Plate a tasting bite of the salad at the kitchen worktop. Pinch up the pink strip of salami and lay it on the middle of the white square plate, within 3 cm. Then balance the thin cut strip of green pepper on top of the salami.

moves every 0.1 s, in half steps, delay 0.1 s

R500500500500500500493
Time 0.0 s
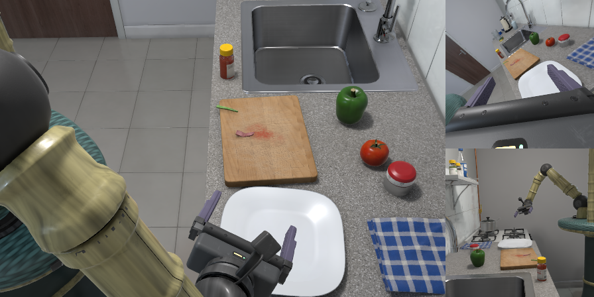C546 R507641350527529592590526465110e453557314

R499502512
R496506528498500501492
R494512550491504502500
R491518570482508503493
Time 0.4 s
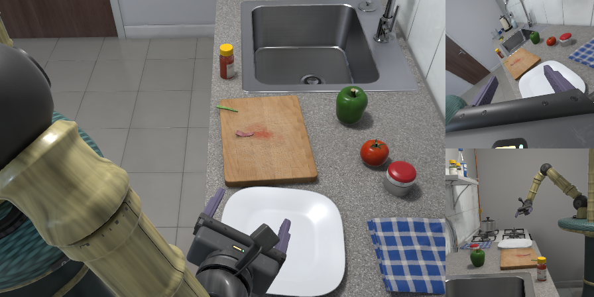C546 R507642354527530591590527464096e453557315

R490518576473510507500
R491516570468512510493
R493516564468514512500
R494516559470516512494
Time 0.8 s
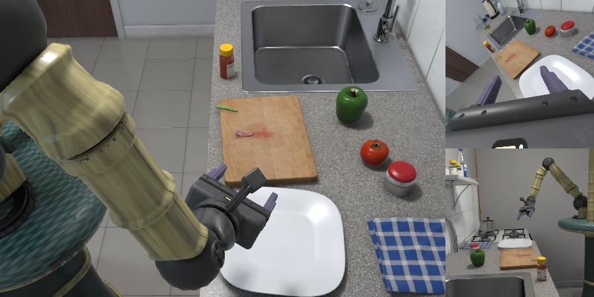C546 R505646370532549581585523452082e451548327

R495516557470516512500
R494516559471518515493
R493516562471520515500
R493518564473520515493
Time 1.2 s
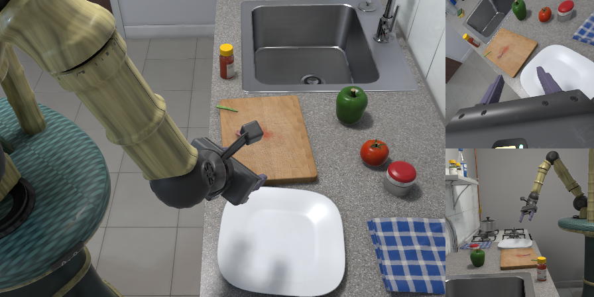C546 R504650383535569564575520437069e447540342

R492518566475522516500
R494518567475524514493
R493520571478526513500
R492522575480528513493
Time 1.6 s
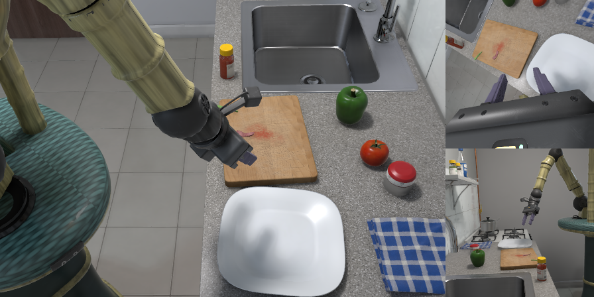C546 R502654397536583543561514422055e444537356

R493520573482526512500
R493516564487524509500
R492514558490522508494
R495518557490522506500
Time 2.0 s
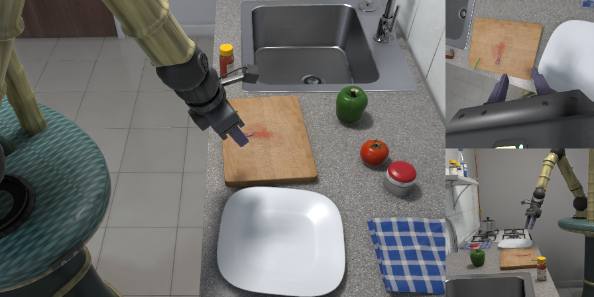C546 R500658412535590527544509411042e445538372

R497520555491522502500
R496520559494522500500
R498526562494524500500e489526584
R501536565494524498500e494538592
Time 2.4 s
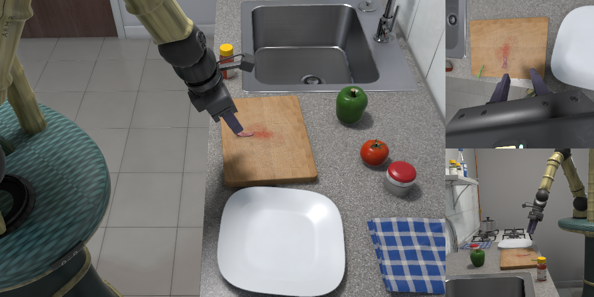C546 R499662424537592516528505404042e443541391

R507546566493524496500e491548599
R513558558495520495500e495560600
R520564541497514495500e500564589
R521554520
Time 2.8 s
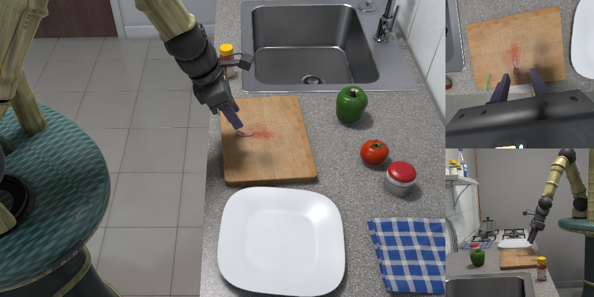C546 R502674437541591505512500401042e442552411

R517538507501502498500
R508518500
hold
hold
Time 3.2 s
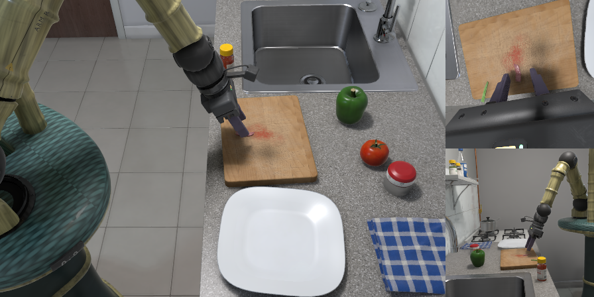C546 R505681439542591505510500401042e443560421

hold
hold
R503512505500502500482
R506522510500504500500
R508526508500504500500
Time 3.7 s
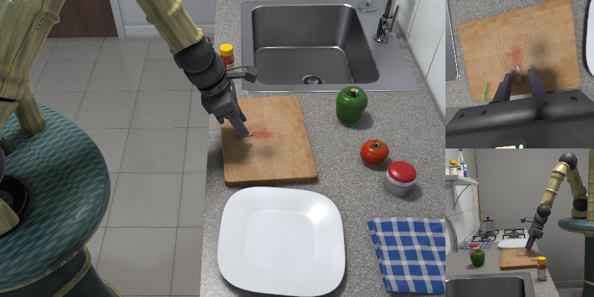C546 R505683439542591504510500400025e443561422

R507522504
R506518502
R506514502
R504508501
